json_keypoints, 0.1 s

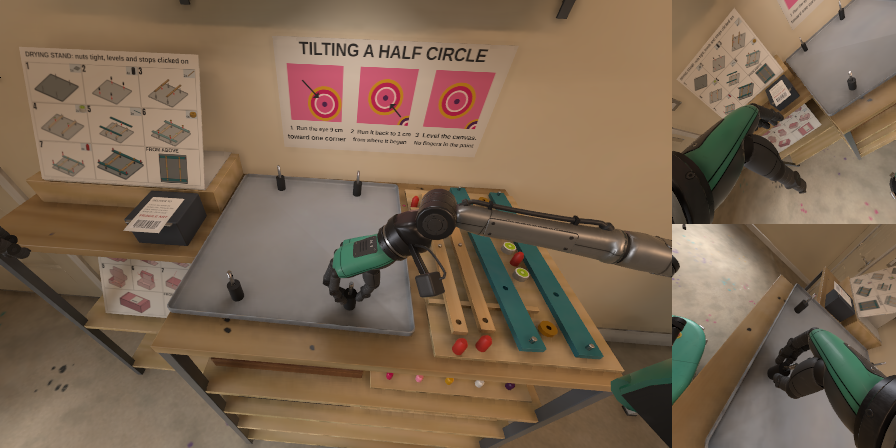R 387 -133 50, 1 0 -100, 34 94 0, 15, tips 15 32 124, 24 60 125, 6 63 125, -10 43 56, -22 42 51. L 398 323 218, 0 -1 -100, -93 37 0, 96, tips 15 12 123, 21 -106 124, 4 -106 125, -13 -107 122, -28 -104 102. Base. Head -15 38. Camera 121 -22 491, 70 -21 -68, -26 -97 2
{"right": {"points": [386.1, -132.8, 170.0, 380.8, -148.9, 49.9, 392.5, -116.4, 50.0], "thumb": [14.7, 32.4, 123.8], "index": [23.6, 60.5, 124.7], "middle": [5.6, 63.4, 124.6], "ring": [-9.9, 43.0, 56.1], "little": [-22.0, 42.3, 50.8]}, "left": {"points": [398.6, 324.0, 337.7, 344.2, 344.2, 217.7, 452.1, 301.5, 217.6], "thumb": [15.0, 12.0, 123.1], "index": [21.1, -105.7, 124.2], "middle": [4.0, -106.2, 125.3], "ring": [-12.5, -106.9, 121.5], "little": [-28.1, -104.4, 102.2]}, "base": [0.0, 0.0, 0.000], "head": [-0.263, 0.663]}

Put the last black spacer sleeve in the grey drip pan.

{"right": {"points": [386.0, -132.8, 163.7, 383.4, -142.1, 43.6, 390.2, -123.1, 43.7], "thumb": [14.7, 37.4, 122.8], "index": [23.6, 59.5, 124.7], "middle": [5.6, 60.4, 123.6], "ring": [-10.0, 43.3, 56.0], "little": [-21.6, 42.3, 50.7]}, "left": {"points": [398.5, 323.9, 337.7, 344.1, 344.1, 217.7, 452.0, 301.5, 217.7]}, "head": [-0.265, 0.662]}
